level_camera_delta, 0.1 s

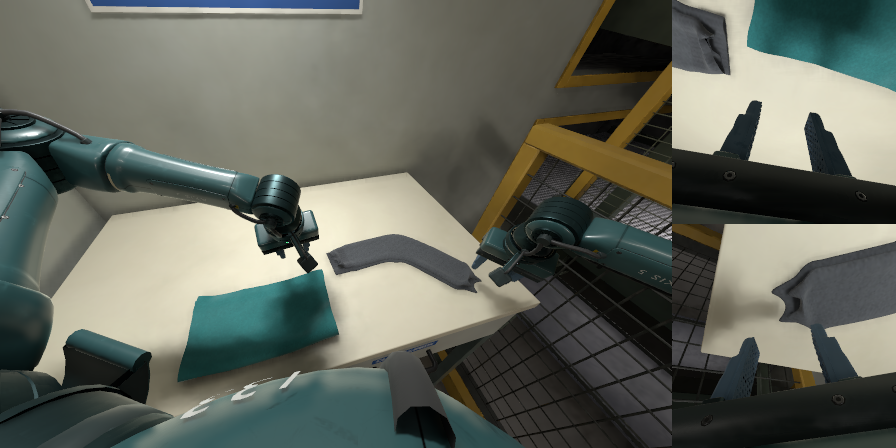R 353 420 307, 12 95 28, -80 -7 59, 53. L -97 390 345, -5 93 36, -95 7 -32, 44. Base. Head 15 42. Camera 1310, 0 67 74, 100 0 0

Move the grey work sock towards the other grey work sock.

R502497499495503502500 L476490492494499500500 B500500500 E499500
